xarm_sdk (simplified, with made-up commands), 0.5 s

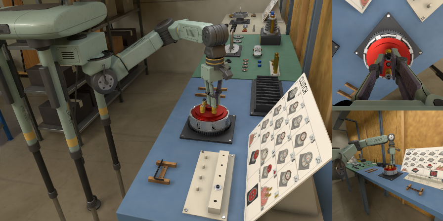R 711 -24 136, 0 0 -100, -71 -70 0, 15. Base. Camera 834 -919 605, -29 82 -49, 95 29 -8
arm.set_servo_cartesian([711.4, -23.8, 136.5, -179.9, -0.1, -45.3])
arm.set_gripper_position(106)
base.move(0.0, 0.0, 0.0)

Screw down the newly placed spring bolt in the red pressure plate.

arm.set_servo_cartesian([709.3, -23.5, 136.6, -180.0, -0.1, 22.5])
base.move(-0.1, 0.0, 0.0)
